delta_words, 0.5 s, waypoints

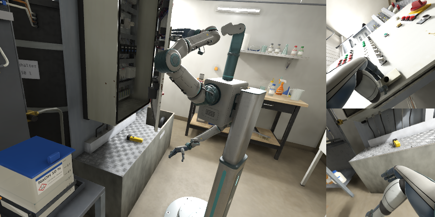R 204 829 1136, -32 58 -75, -90 7 43, 93, tips 15 -10 122, 21 103 119, 4 105 123, -13 105 119, -28 102 98. L 39 -54 1022, -99 8 -13, 13 -1 -99, 21, tips 15 -30 121, 20 -66 123, 3 -66 123, -12 -66 119, -28 -61 108. Camera 1352, 4 34 94, 99 -12 0

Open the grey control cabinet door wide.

R right 0 tipaway 0t500500500 L right 11 away 1 ccw 1 close 14t504471487i500520494m500510497r500505498
